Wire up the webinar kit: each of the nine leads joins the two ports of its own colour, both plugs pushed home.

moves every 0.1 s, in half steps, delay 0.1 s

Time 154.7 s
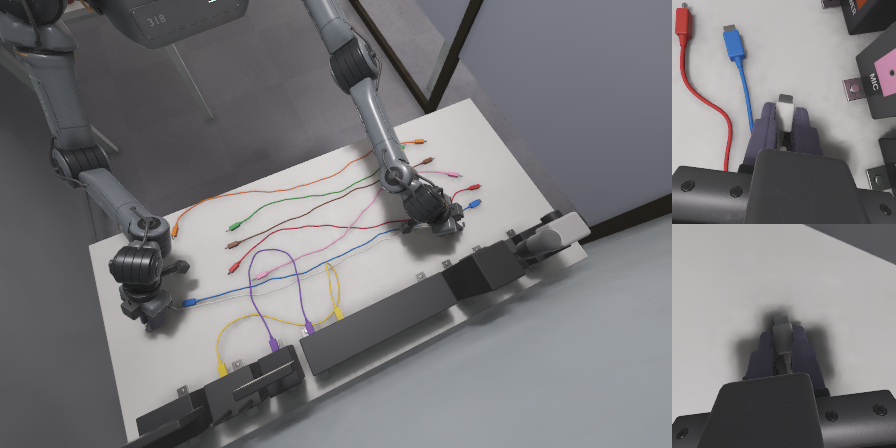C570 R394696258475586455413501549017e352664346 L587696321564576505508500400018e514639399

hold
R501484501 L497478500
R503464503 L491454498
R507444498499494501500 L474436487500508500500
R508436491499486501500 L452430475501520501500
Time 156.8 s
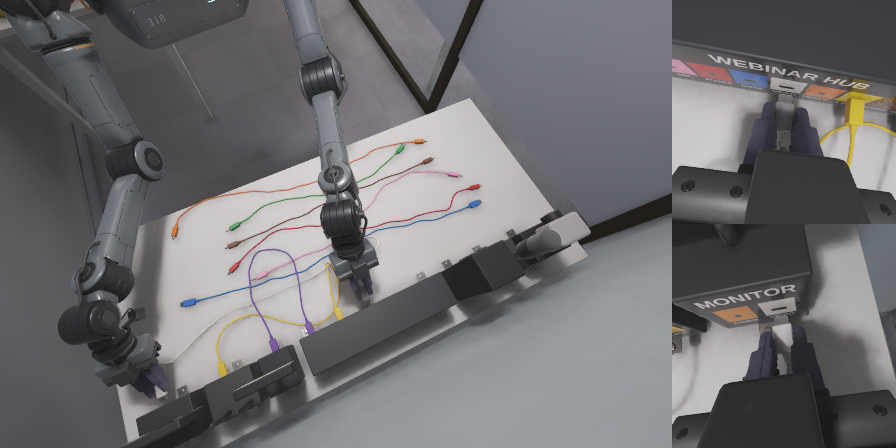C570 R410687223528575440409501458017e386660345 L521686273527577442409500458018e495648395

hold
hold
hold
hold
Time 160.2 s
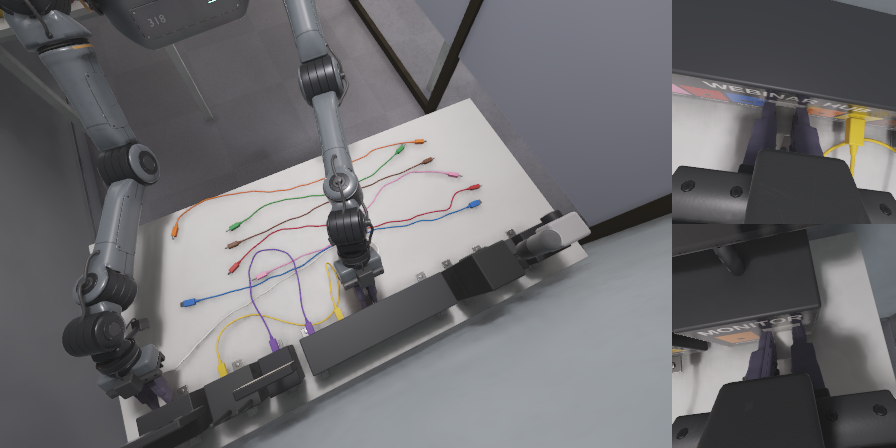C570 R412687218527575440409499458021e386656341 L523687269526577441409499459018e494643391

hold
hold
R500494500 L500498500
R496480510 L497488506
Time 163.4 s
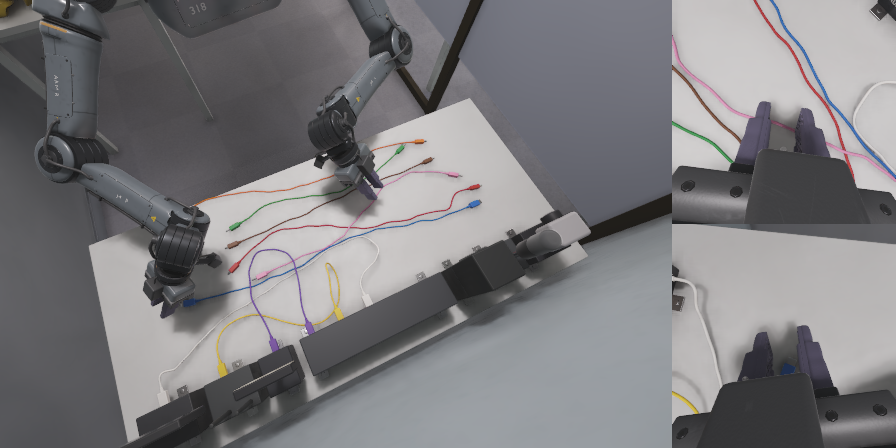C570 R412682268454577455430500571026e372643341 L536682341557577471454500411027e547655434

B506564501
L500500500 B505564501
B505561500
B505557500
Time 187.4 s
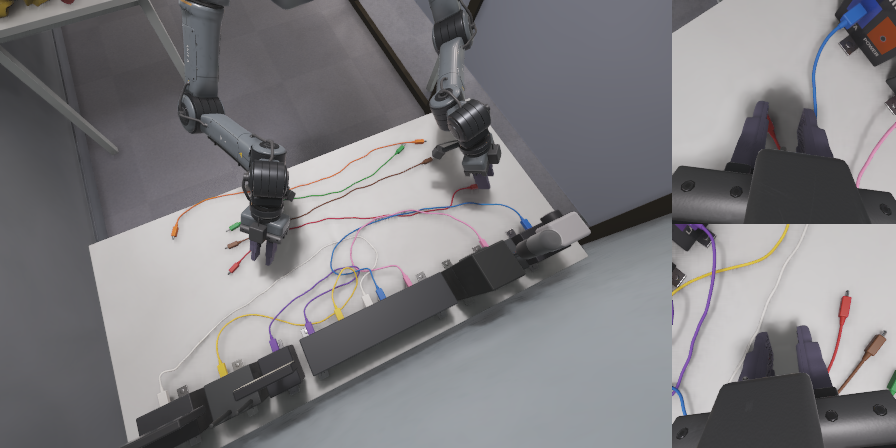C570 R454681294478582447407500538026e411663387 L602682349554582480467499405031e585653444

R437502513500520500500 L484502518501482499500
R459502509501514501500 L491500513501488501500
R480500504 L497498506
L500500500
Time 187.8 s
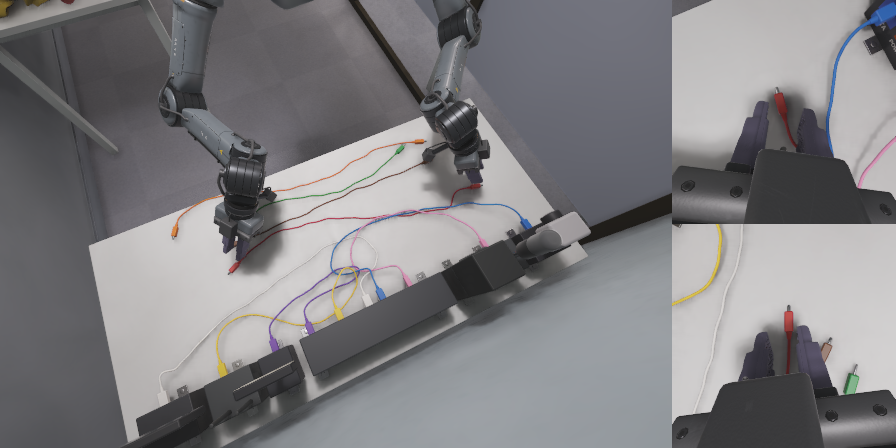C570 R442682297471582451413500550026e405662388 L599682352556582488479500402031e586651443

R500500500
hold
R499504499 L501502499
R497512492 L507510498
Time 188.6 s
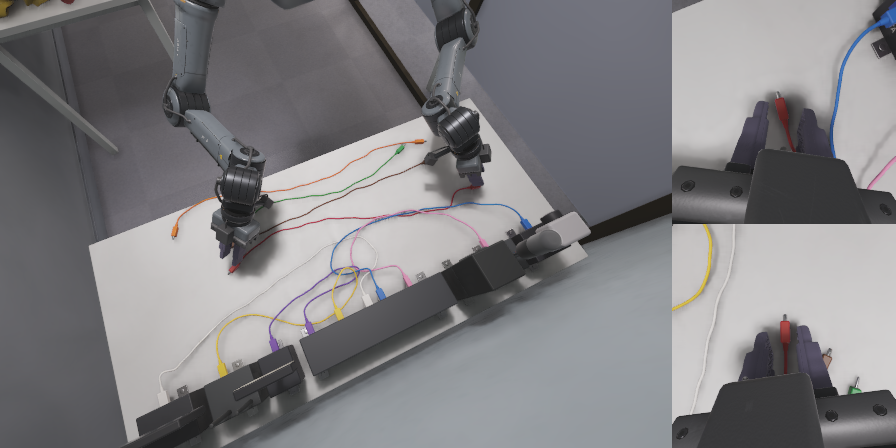C570 R440686294471582451413500550026e408664390 L602687352556582489480500402031e585653443

R495542493 L506540497
R499534499 L501530499
R500522500 L500522500
L500510500
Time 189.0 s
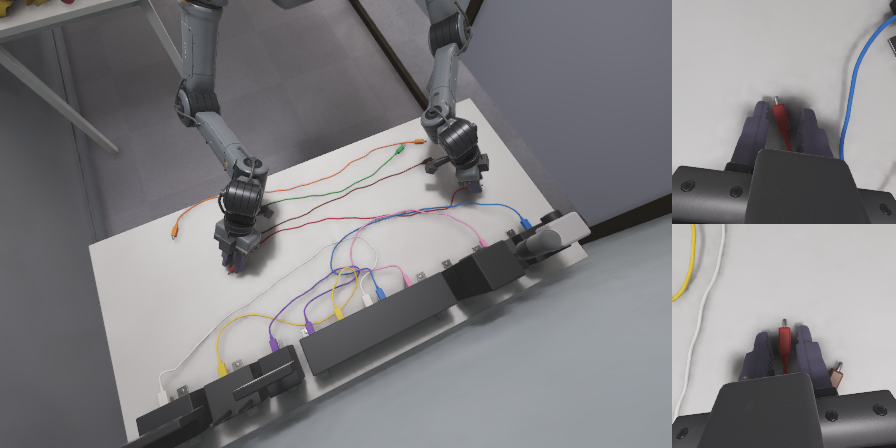C570 R438695292471582450413500550026e412668393 L604695351556582489481500402031e581655444

R499502499
hold
R500500500500500500474 L500500500500500500469
hold
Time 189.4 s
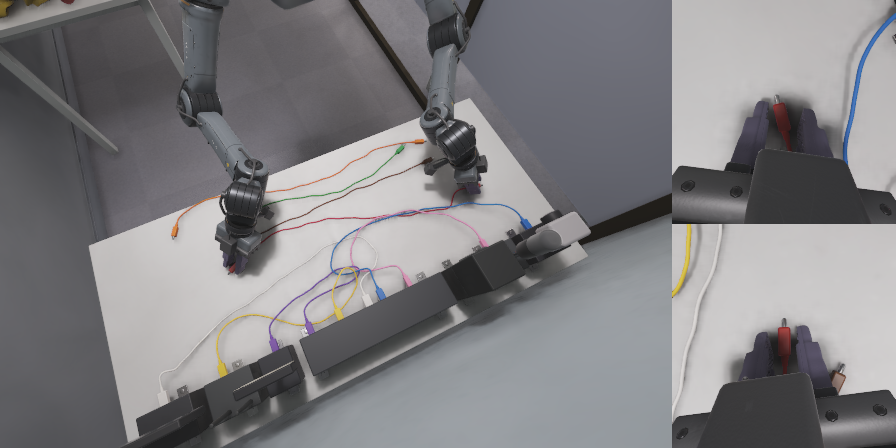C570 R438697291471582450413500550026e413668394 L604696351556582489480500402031e580656444

hold
hold
hold
hold
hold
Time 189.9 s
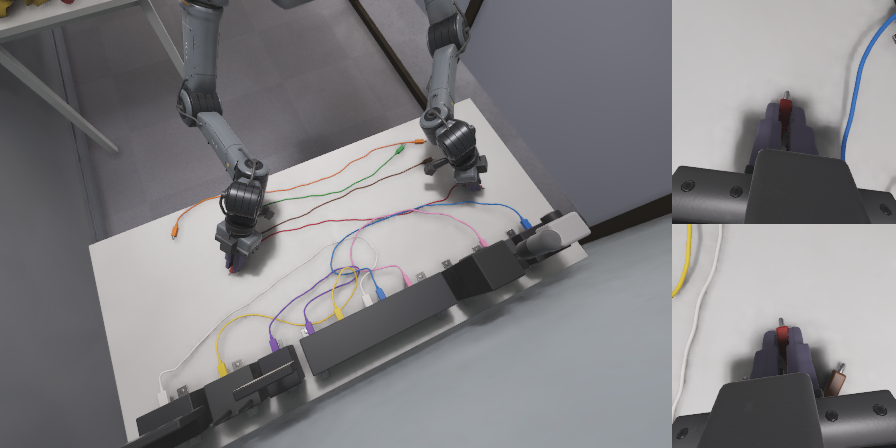C570 R439697291471582450413500550011e413668394 L604696351556582489480500402011e580656444

hold
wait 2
R500478503 L499486501
R506456505500498500500 L497470500
R523436505500494500500 L496454496500502500500
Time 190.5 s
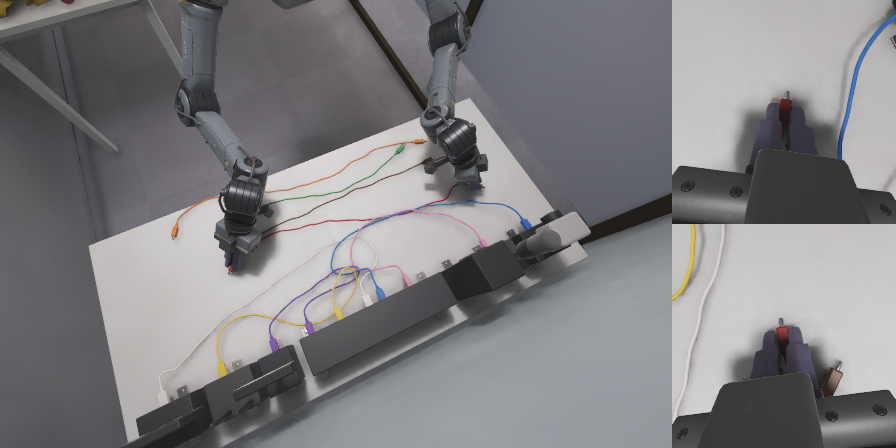C570 R439693292471582450413500550011e412668393 L604694351556582489480500402011e581656444

R547428505500488500500 L495444493501506499500
R584448501500478500500 L502446483501518499500
R615478496500468500500 L510458471500532500500
R629494496500464500500 L517476467500538500500
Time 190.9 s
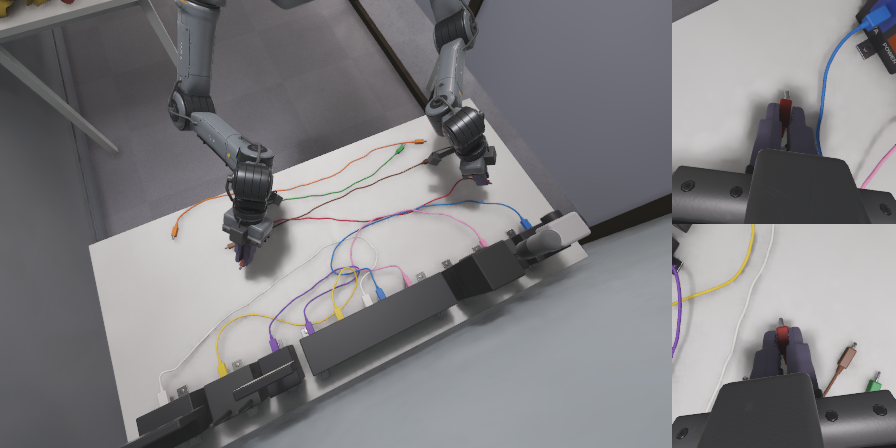C570 R456681292480582446406499535011e414664386 L604682347554582481467500406011e584653443

R629498496500462500500 L517488464500540500500
R627496494500462500500 L515494460500540500500
R627496492499464499500 L517496461499540499500
R627496492499464499500 L518496462499540499500
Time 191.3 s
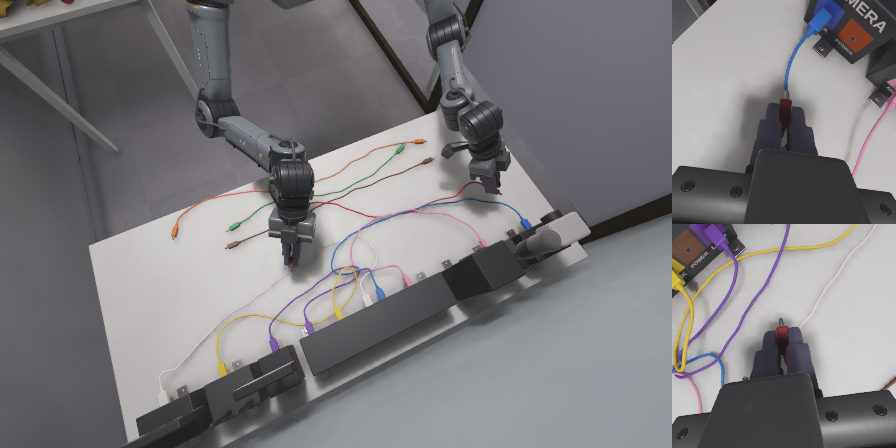C570 R481680291493582442401499510011e427667384 L607680340547582468443501418011e580656444

R629498496501462499500 L518496462499540499500
R627498494501462499500 L517496461500540500500
R626496493499462499500 L518500460500540500500
R626496493499464499500 L519506458497538500500
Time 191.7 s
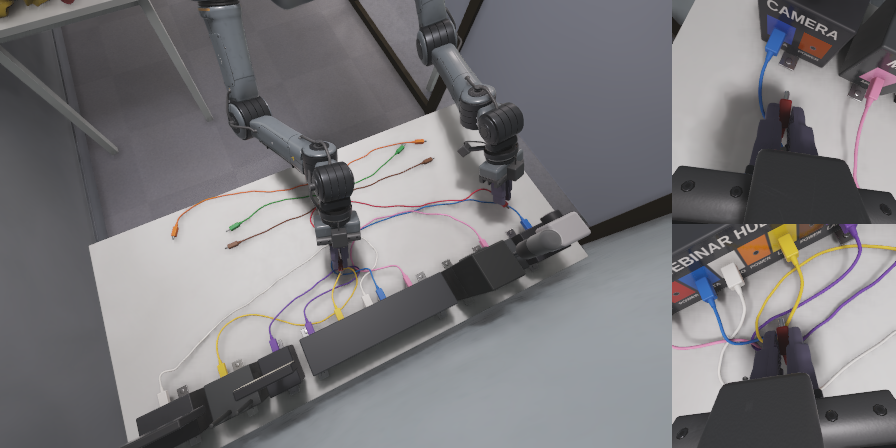C570 R513679289513582444403500478011e452666385 L612680330534582453418501443011e572657440

R621502492499466499500 L519514458497534500500
R595522482499474499500 L517528464500522500500
R565540470500484500500 L513534468500508500500
R536536470 L510526474500502500500
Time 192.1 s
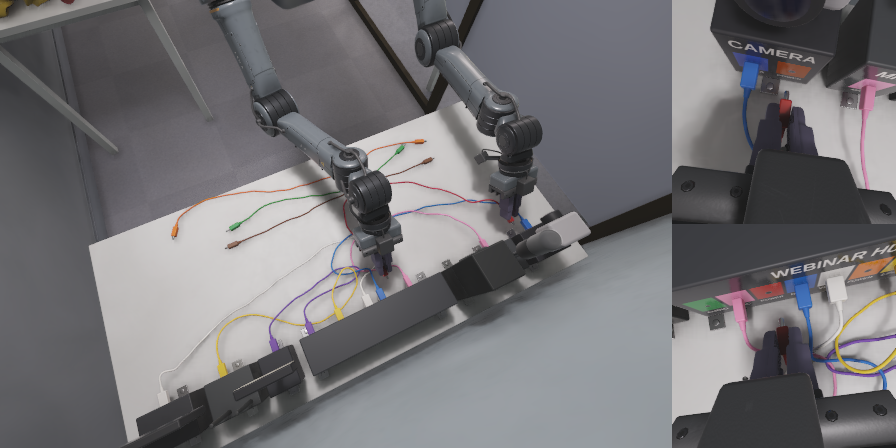C570 R536684285524581447409500458011e468660383 L616686321525582448409500458011e571652435

R514522472 L508510480
R503510481 L504502490
L501500499
R497502500500500500500
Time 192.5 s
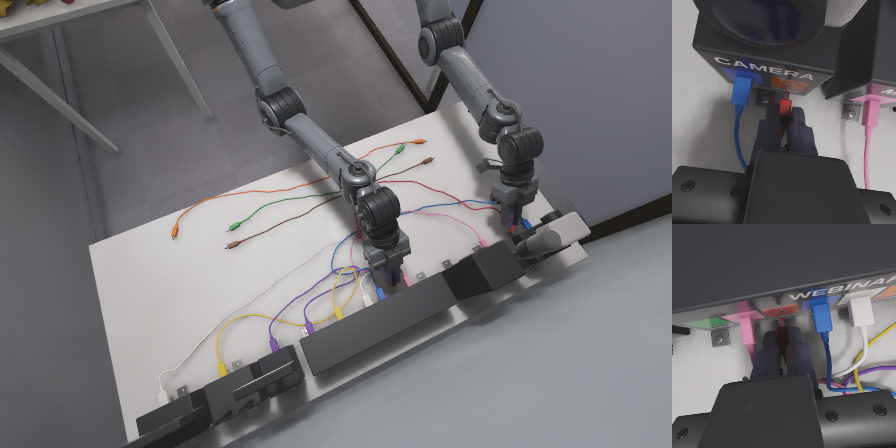C570 R538687281524581447409500458011e470658382 L617687318525582448409500458011e572649432

L501500501
hold
hold
hold
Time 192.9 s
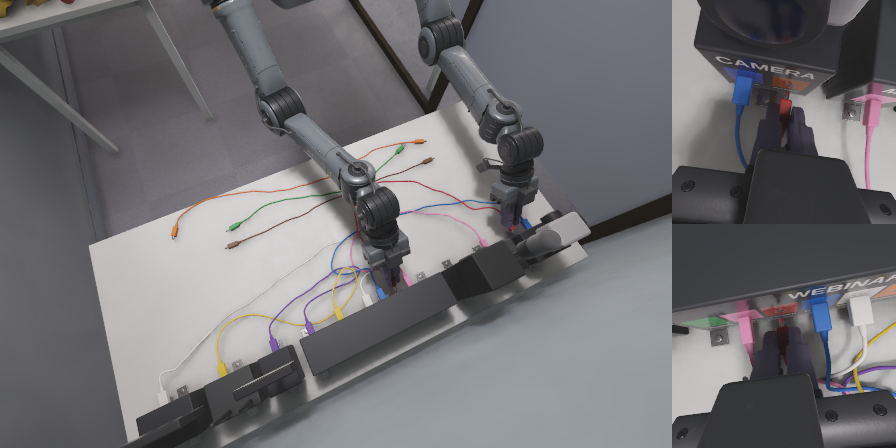C570 R538687282524581447409500458011e470658382 L617687319525582448409500458011e572649432

R500500494 L501500496500502500500
R501500490 L502500491
R505498488 L504498490499502501500
R505498488 L504500490
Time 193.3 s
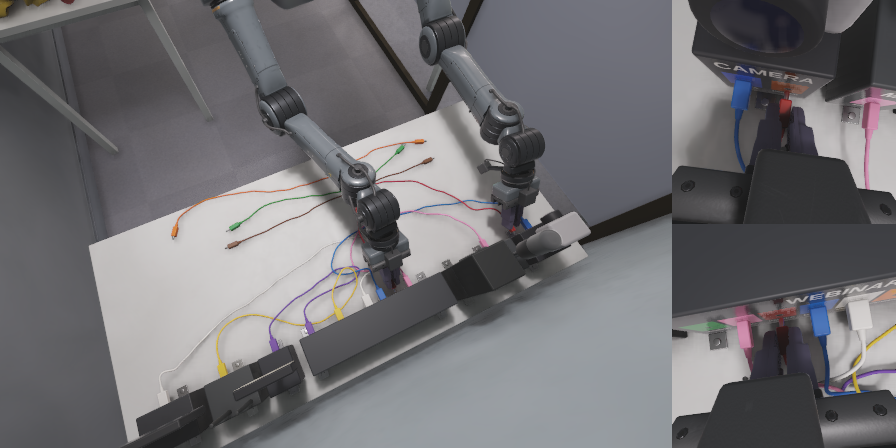C570 R538687280524581447409500458011e471657381 L617687317524582447409500459011e572648431

R505498488499500499500 L507498487499500499500
R506494484497500497500 L509492484
R510488477 L510490480496500499500
R510484471494500497500 L514486472494500497500
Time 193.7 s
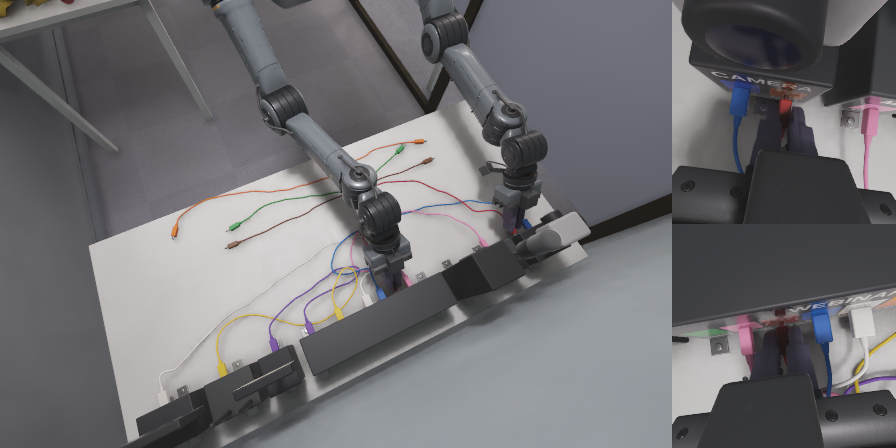C570 R539687279525582448409500458011e473654379 L618687316523581447409500459011e573644429

R513482468 L517482470493500496500
R514480467493502496500 L518480468
R515478463 L520478464
R517476458490500496500 L522476461491500495500
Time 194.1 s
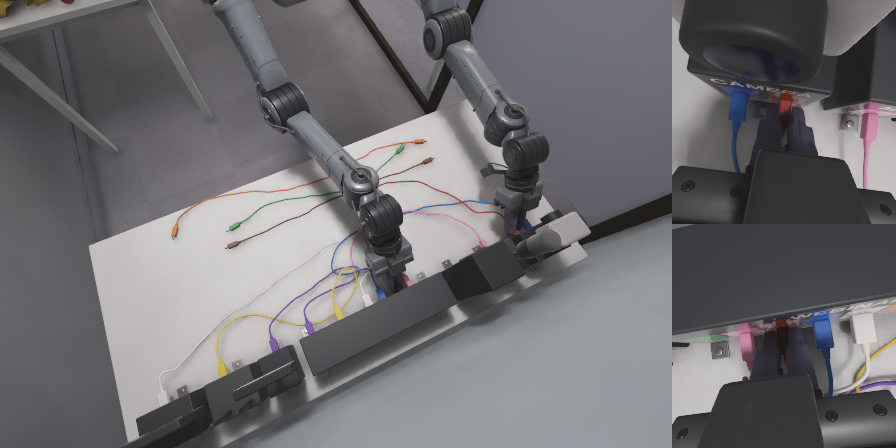C570 R539687278524582448409500458011e474651377 L618687315523582447409500459011e574640426

R517474458 L522476458
R516474455
L521476462
L518476468490500496500
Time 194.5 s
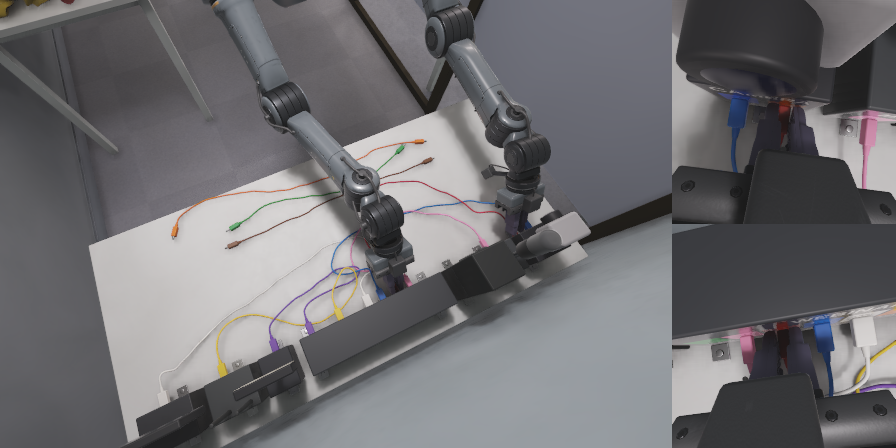C570 R540687277524582448409500458011e474651377 L619687314524581447409500459011e574638425

hold
hold
R512482473493500496500 L513484477496500496500
R505490486494500497500 L507490487497500497500
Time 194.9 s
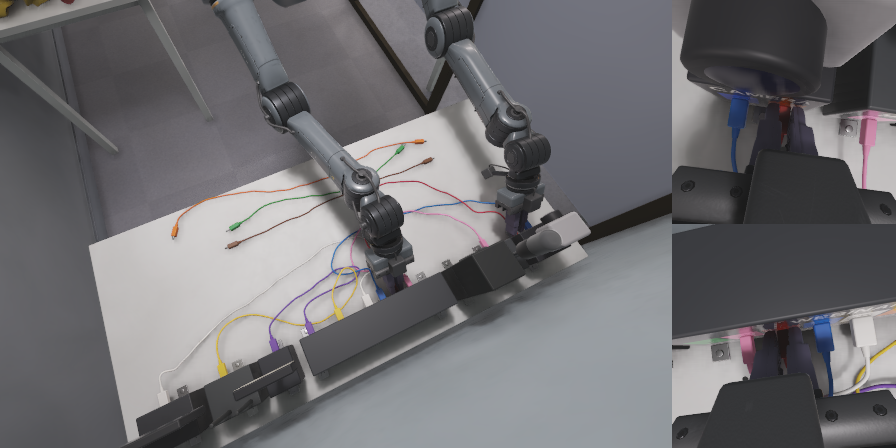C570 R539687277525581447409500458011e474651377 L619687314523581446409499459011e574639425

R503496494499500499500 L503496494499500499500
R499500501 L499500501500500500500
R497500503500500500500 L499502501
hold
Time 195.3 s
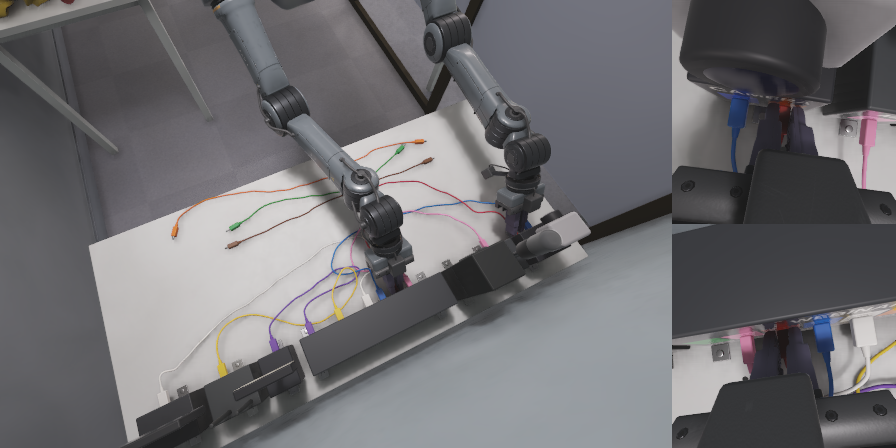C570 R539687277525581447409501458011e473654379 L619687314523581446409499459011e573643428

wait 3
L499502504501500501500
L497504506
hold
hold
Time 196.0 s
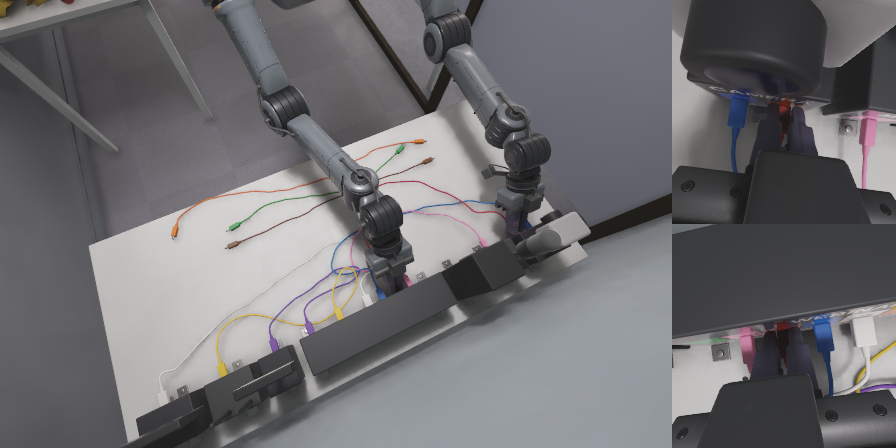C570 R539687277525581448409501458011e473654379 L619687314523581446409499459011e573643428

L497502503500500500500
hold
hold
hold
L499502501
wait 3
R499500504500500500510 L499502501500500500510
R499500504500500500508 L499502501500500500508
hold
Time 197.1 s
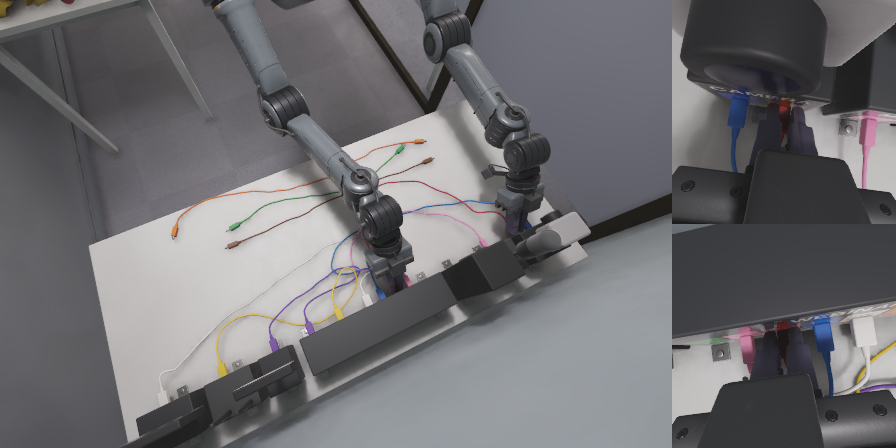C570 R539687277525581447409501458011e473654379 L619687314523581446409499459011e573643428

hold
hold
R499502501
R499498501 L499494501
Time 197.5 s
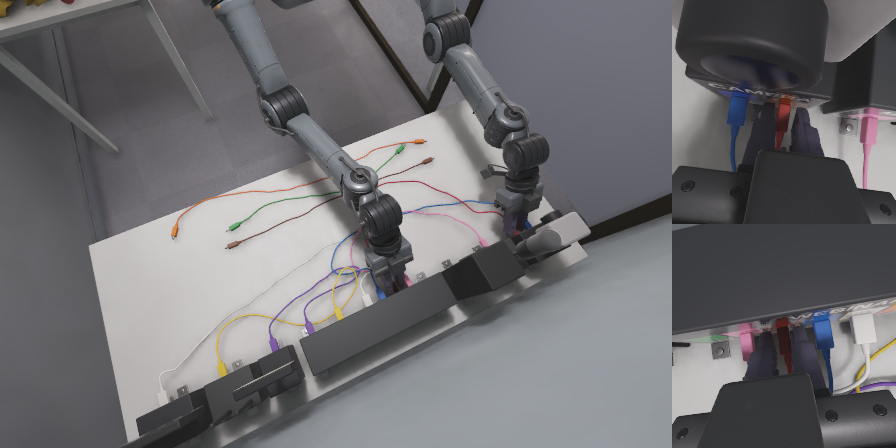C570 R539687278525581447409501458019e473654379 L619687314523581446409499459019e573643428

R495486509 L493480513501500501500
R491474516500502500500 L490470529503496500500
R485472522500514500500 L495468541501478499500
R483476522499526501504 L499476548499462499512
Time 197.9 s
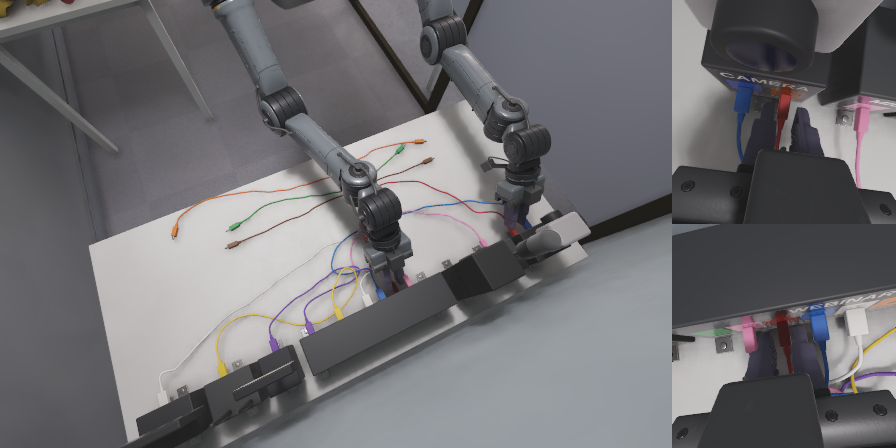C570 R537682281523581446408501462019e471656380 L617681320527581449412500453019e572649432

R480484519497536500500 L503488547499452499500
R481492515499542499500 L506498544499448499500
R482498511497544500500 L509502541497446497500
R483500509497544500500 L509504541500446497500
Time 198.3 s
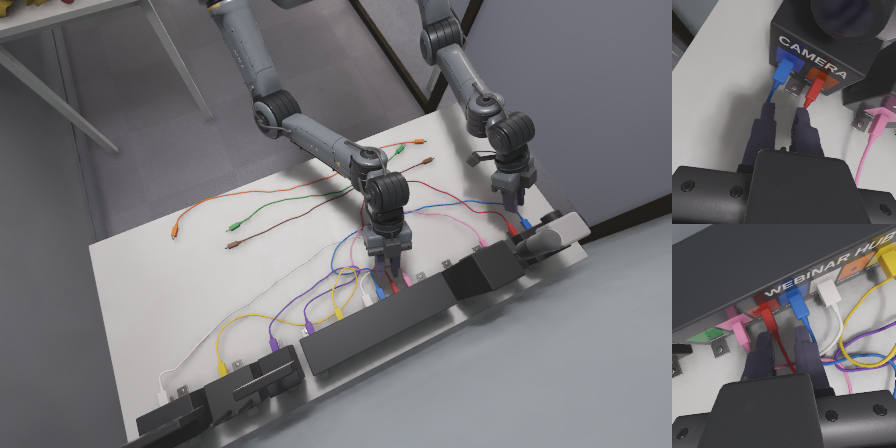C570 R533680284505580440400500491023e467655377 L618680330546580461436499423029e575653437

R483502509499544501500 L510502542500446497500
R482502508499544501500 L512500541500446497500
R483502509497544500500 L512502541500446497500
R483502509497544500500 L507504539500448497500
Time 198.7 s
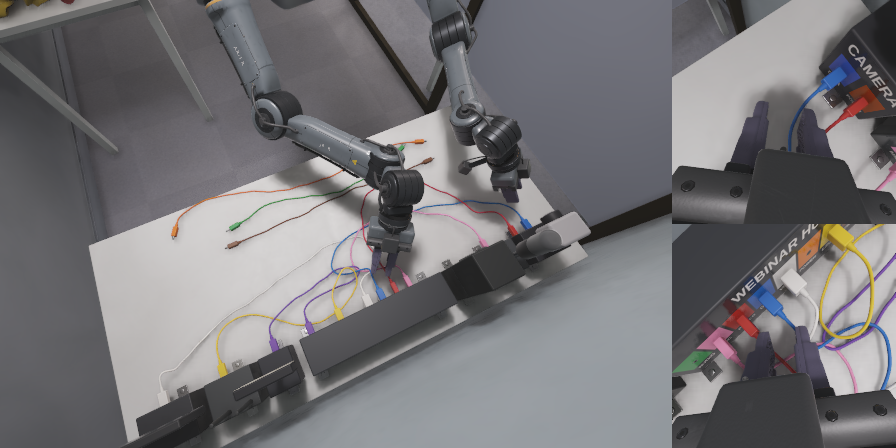C570 R530681286487579440402500521023e469650372 L620681338558579480468500405031e579649435

R483502509499544501500 L508504542501448499500
R485504508499544501500 L508502542501446499500
R483502506499544501500 L509500541500446497500
R483502509499542501500 L509502538501448499500
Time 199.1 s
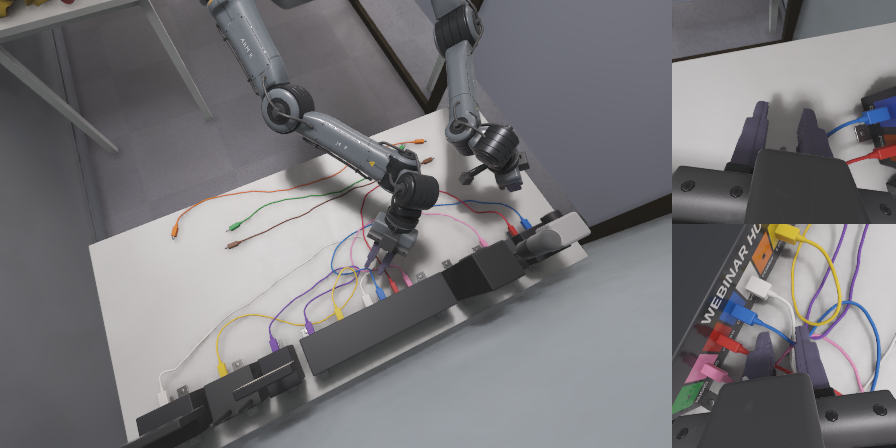C570 R525681288465578448418500557023e479639370 L622681348562578509514500401031e579639428

R486502509499536501500 L507504536501452499500
R489502506499530501500 L506502532501458499500
R493502505500522503500 L504502525501470499500
R496502504501514501500 L502500515501482499500
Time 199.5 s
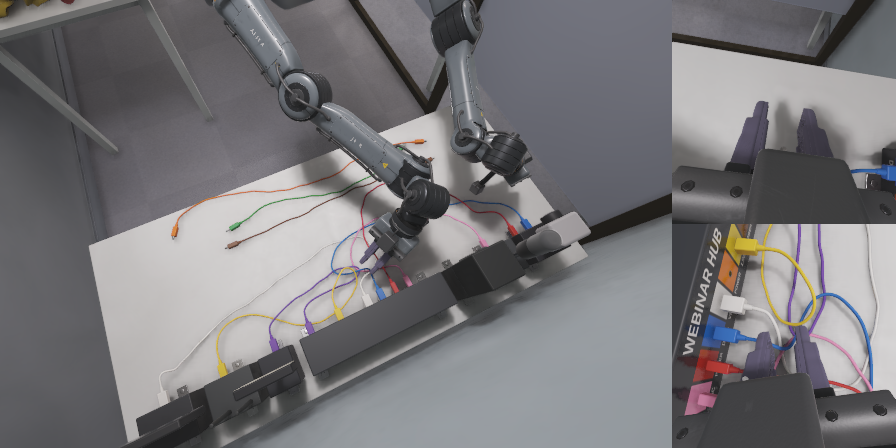C570 R523682290452576457433500574023e489632373 L624682355558577528544500410031e574633422

R497500503500506500500 L502500507503490500500
hold
R499500499
L500500500
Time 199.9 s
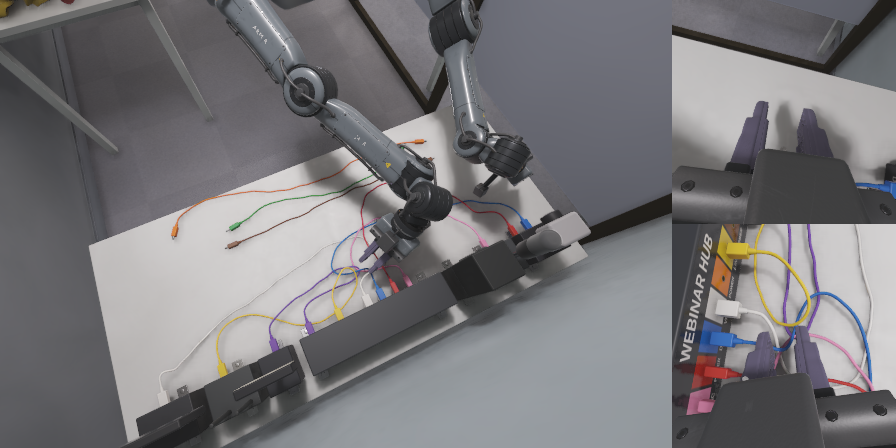C570 R522682290451576458435500576023e490631373 L624682356556576532548501412031e572632421

B499499500
B494496499
B485491497
B475484495
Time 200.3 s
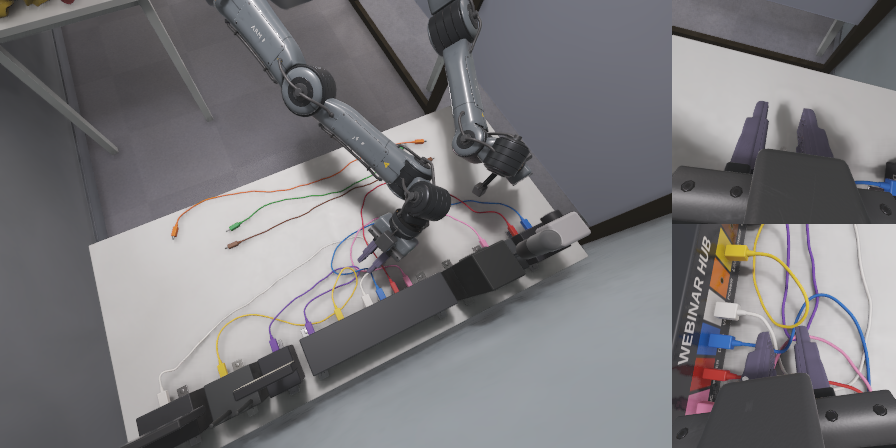C570 R521682290451576458435500576023e488631373 L623681357556576532548501412031e571632421

B466478493
B459473491
B453469490
B450467489
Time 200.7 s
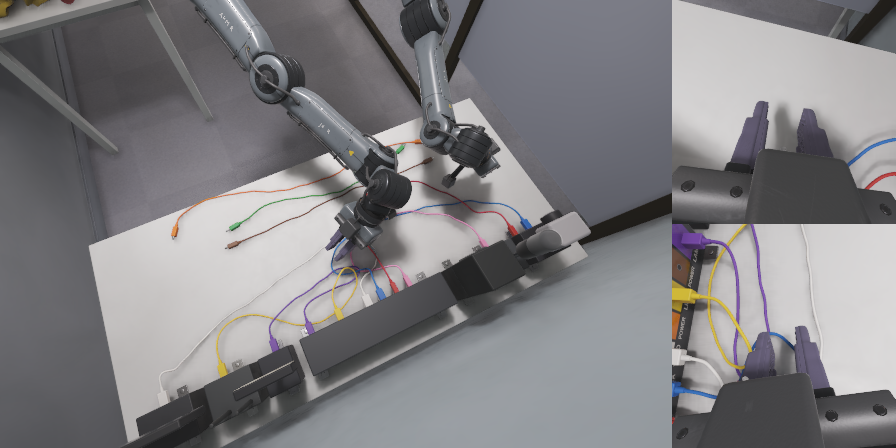C570 R495682300450576460438500578023e465631384 L599682363557576530545501411031e549632430

B448466489
B447465489
B449466489
B453469490
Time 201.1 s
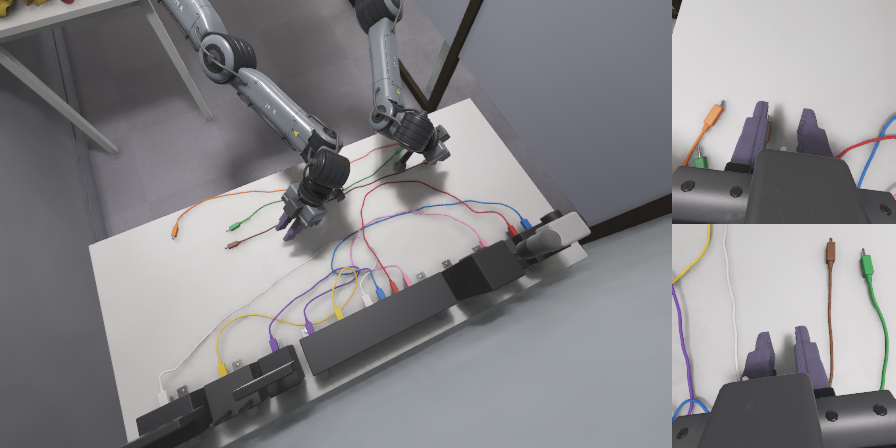C570 R468682311448576461440500580023e443631394 L573682371558576528543501410031e529632437

B458473491
B465478492
B473483494
B483489496
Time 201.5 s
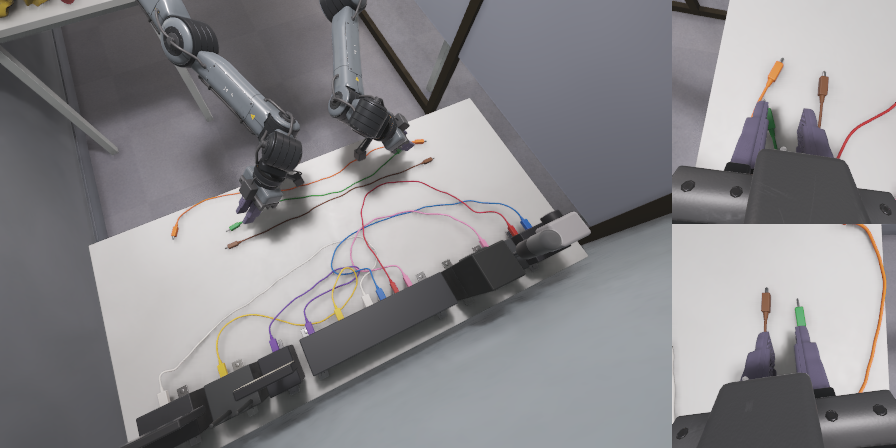C570 R444682322447576463442500581023e421631406 L551682379559576527540501408031e508632447

B493495499
hold
hold
hold
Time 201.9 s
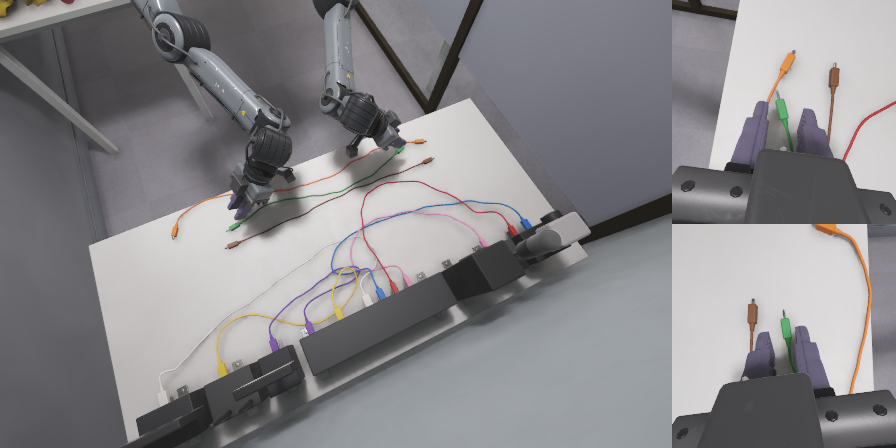C570 R441682323447576463442500582023e416631408 L549682380559576526540501408031e503632449

hold
hold
hold
hold
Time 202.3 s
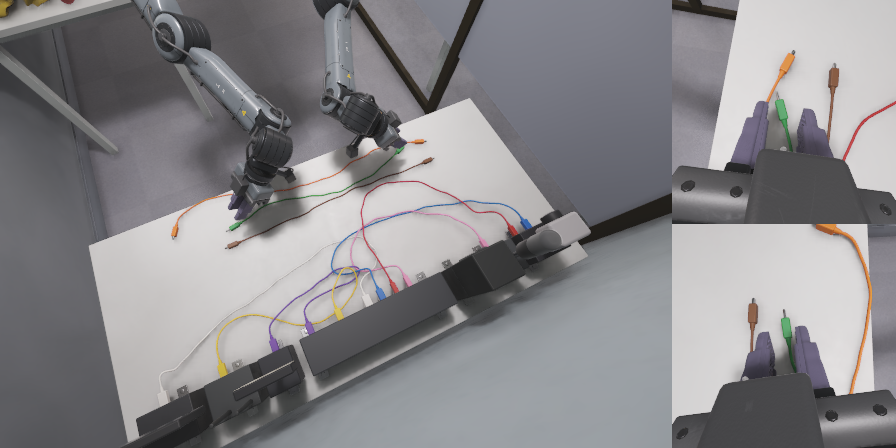C570 R441682323447576463442500582023e416631408 L548682380559576526540501408031e503632449

R493510496 L506510503
R484522491500502500500 L513522504
R478532485 L517534508497500500500
R479536484 L519540506
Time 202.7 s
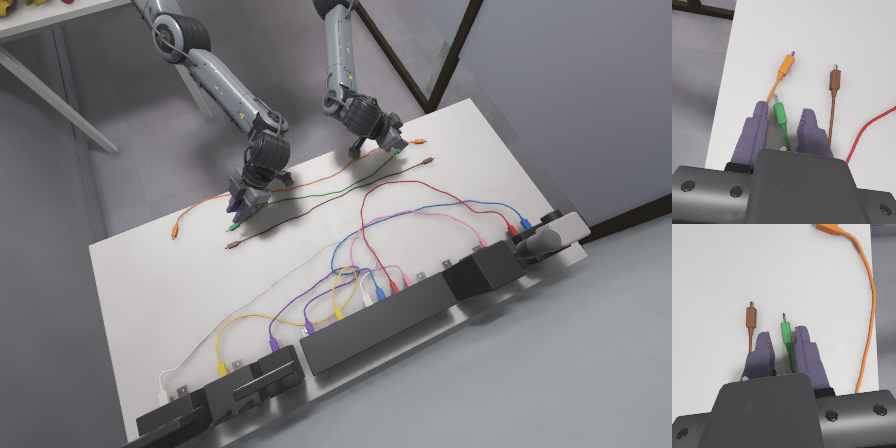C570 R438686321447576463443500582023e415631408 L550686381559577526540500408031e503633450

R484542488500502500500 L516542506
R491544495 L507540501500500500500
R499534499 L503532500
R500522500 L499522499
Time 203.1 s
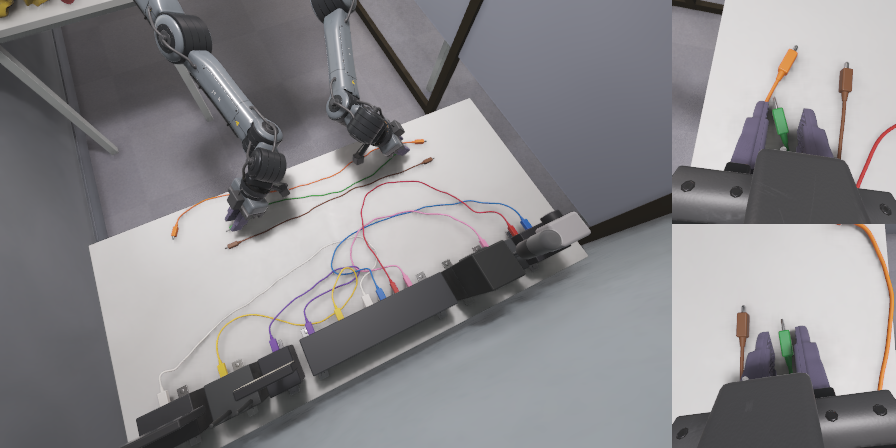C570 R435695319446576464444500583023e417631409 L553695381559577526540500408031e501634450

R503510500
L500502500
R500500500
R497500500501500499477 L500502500500500500469
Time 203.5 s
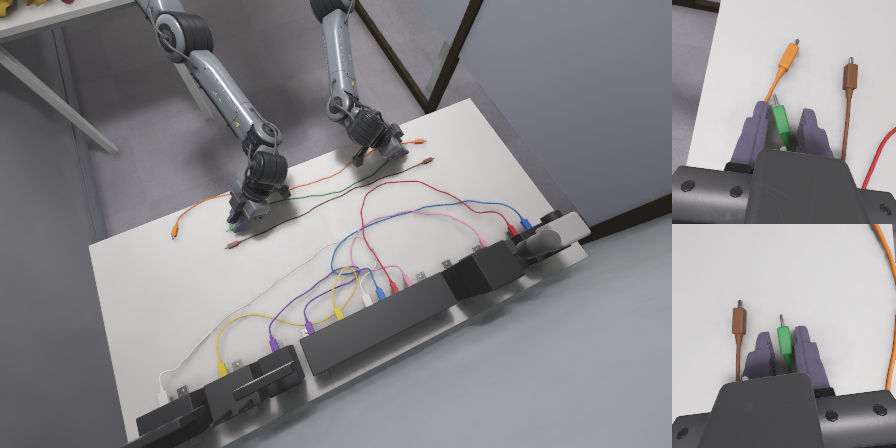C570 R436696320446576464444500583023e417631409 L553696381559577526540500408031e500634449

hold
R500500500
hold
hold
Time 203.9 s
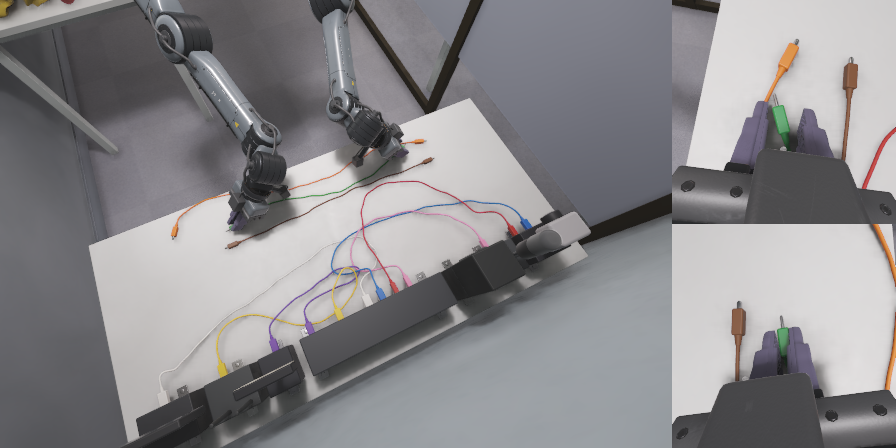C570 R436696320447577464444500583011e417631409 L553696381559576526540500408017e500634449

L500502500
hold
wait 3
R501482501 L499482499
R504460501499498501500 L494458497499502499500
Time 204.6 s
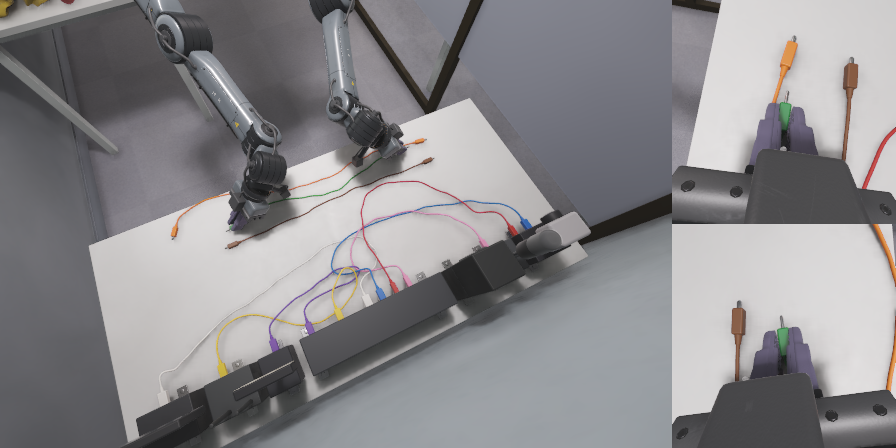C570 R436696320447577464444500583011e417631409 L553696381559576526540500408011e500634449

R514440505499492501500 L484438488500510500500
R525434512500482500500 L469432480500522500500
R533450517500468500500 L456450474500538500500
R539472520500456500500e446542491 L449476470501548499500
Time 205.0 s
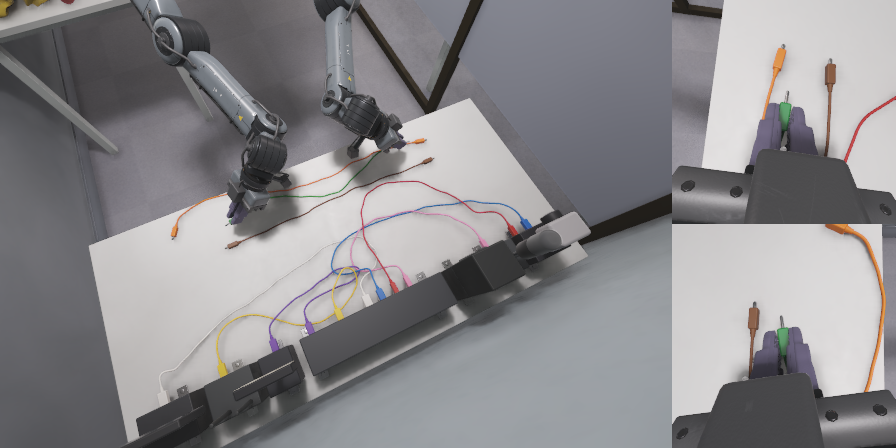C570 R440683321452577458435501576011e411635408 L548682378562577517528499404011e507636452

R542488522501452501500e443542494 L445492468501550499500
R542492519501452501500e450540501 L445494466500552500500
R543492515500452500500e461538507 L449494464500552500500
R545494516500452500500 L452494464500552500500
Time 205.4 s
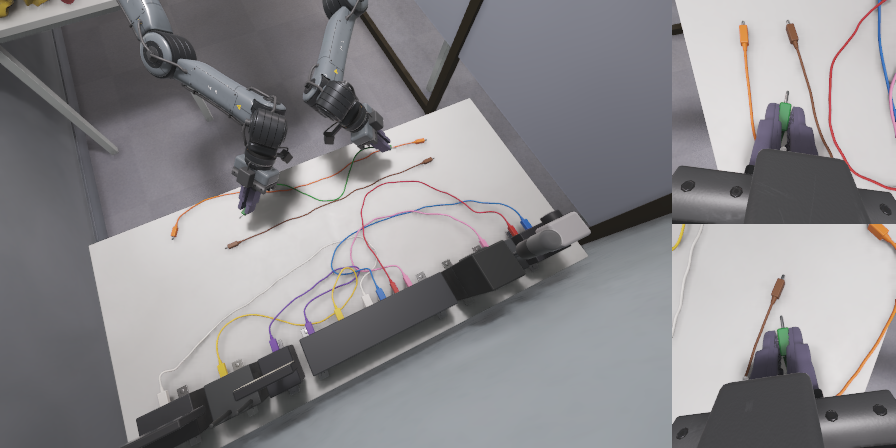C570 R450680326469577444412500548011e400645408 L535680370564576492488500401011e510642458

R543496518500452500500 L450494465500552500500
R542496517500450500500 L448494465499552499500
R542494517500452500500 L448494465499552499500
R545494516500452500500 L448494465499552499500
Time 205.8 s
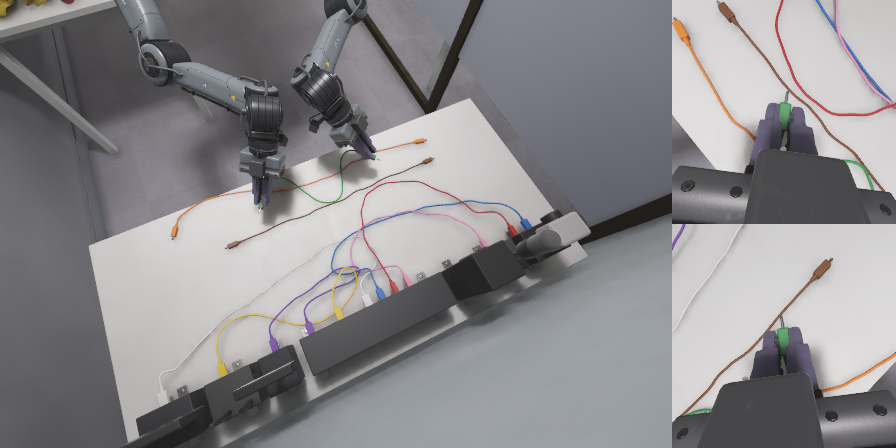C570 R459679329492577437401499512011e395654414 L524678363556576468450500413011e508651463

R545494516499452499500 L450494465500550500500
R543494518499452499500 L450494465500550500500
R537494515500458500500 L453494468499546501500
R532496513500464500500 L459496473497540500500
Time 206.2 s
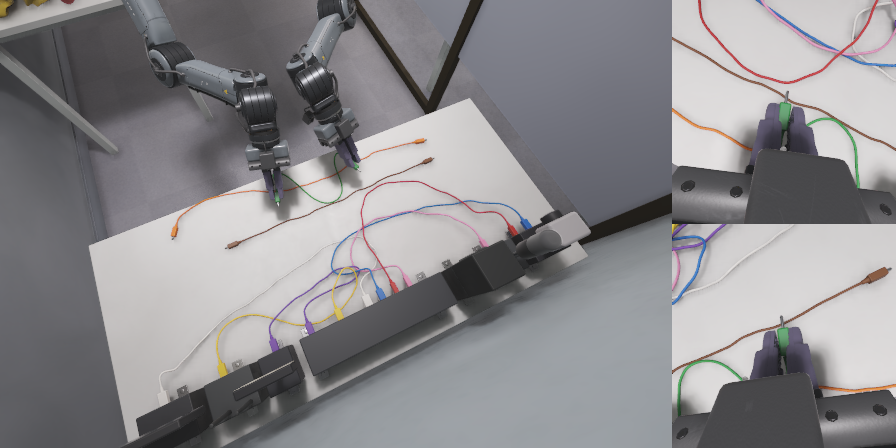C570 R468677333513577437402500479011e396660421 L514677356542576451424500435011e503657467

R524498509500474500500 L471496479499530499500
R516498506500482500500 L480498487500520500500
L491498492500510500500
L499500499500504500500
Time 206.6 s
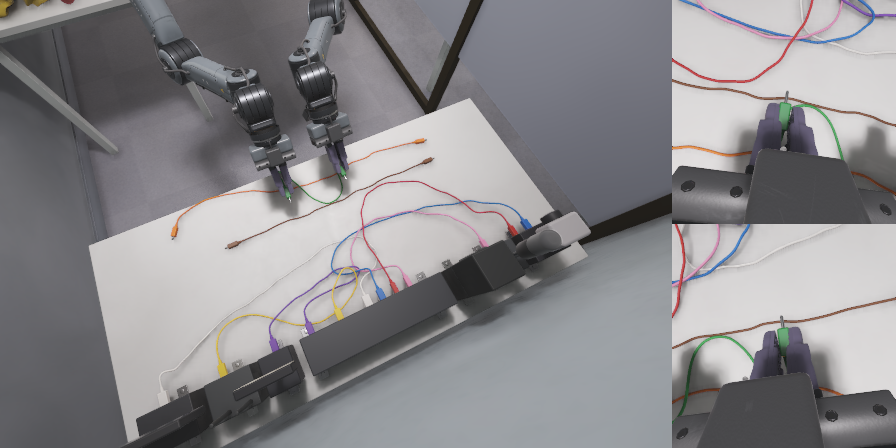C570 R474677335526577442409499458011e399663427 L507676351529576441410500456011e496660469

R500500500
hold
hold
hold
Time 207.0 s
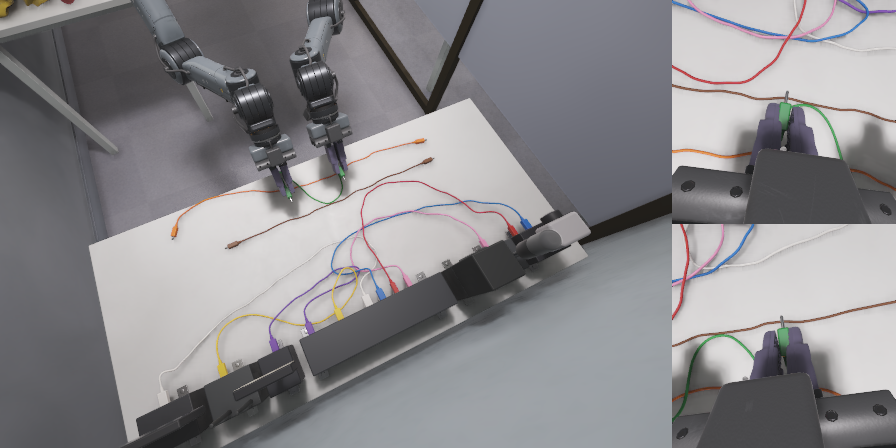C570 R474677335526577442409499458011e399663427 L507676351528575441410500457011e495660469

L500500497
L500498497
hold
hold
hold
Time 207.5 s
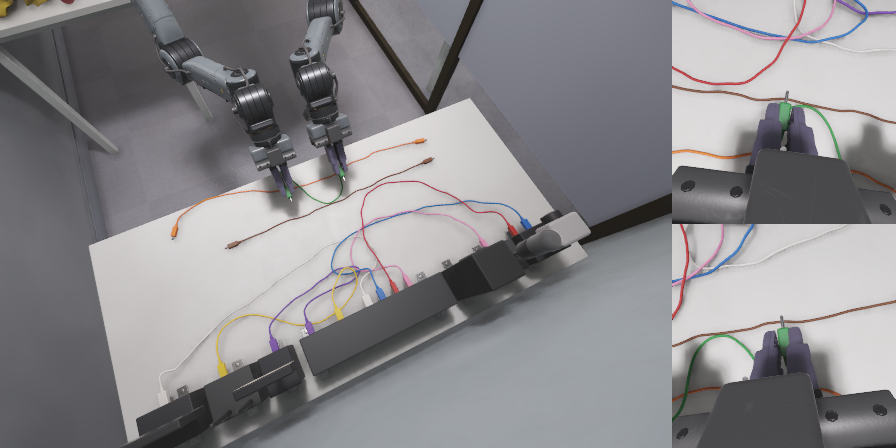C570 R474677335526577442409499458011e399663427 L507676351528575441410500457011e495660469

B502501500
B508506500
B518512500
B528519500
B536525500
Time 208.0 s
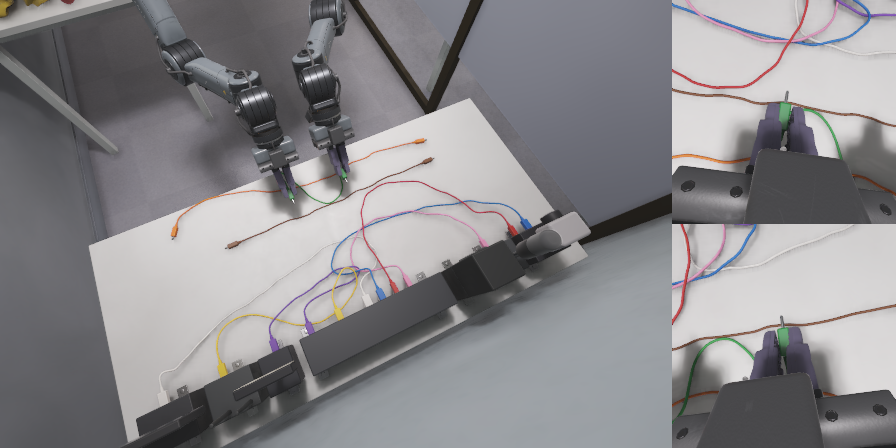C570 R478677332526577442409499458011e407663423 L511677348528576441410500457011e503660464

B543529500
B548533500
B551535500
B552536500
